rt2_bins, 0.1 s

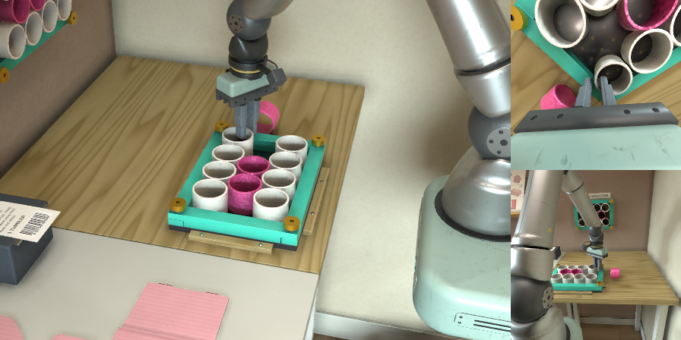R 477 -129 56, 0 0 -100, 59 81 0, 15. Camera 203 1015 747, 18 -81 -55, -97 -23 3

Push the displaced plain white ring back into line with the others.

0 127 129 128 128 128 114 219
